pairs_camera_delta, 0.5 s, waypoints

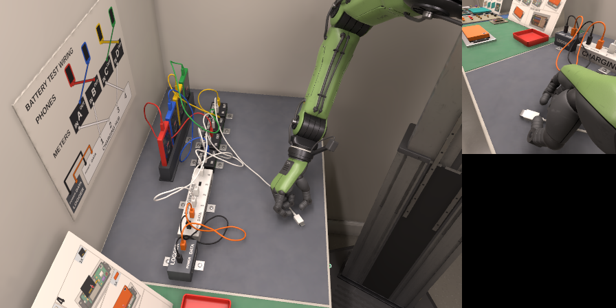R 165 151 968, 27 92 29, -87 36 -33, 11, tips 17 28 106, 17 66 107, 7 44 74, -10 40 66. Base. Camera 824, 0 -69 -73

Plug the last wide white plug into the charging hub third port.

position x=+1 y=+18 z=+13 rotation rx=+0.4 ry=+1.3 rz=+2.4 grip=+1 thumb thumb_x=+0 thumb_y=+0 thumb_z=+0 index index_x=+0 index_y=+0 index_z=+0 middle middle_x=+0 middle_y=+0 middle_z=+0 ring ring_x=+0 ring_y=+0 ring_z=+0 | base forward=+0 left=+0 turn_left=+0.0
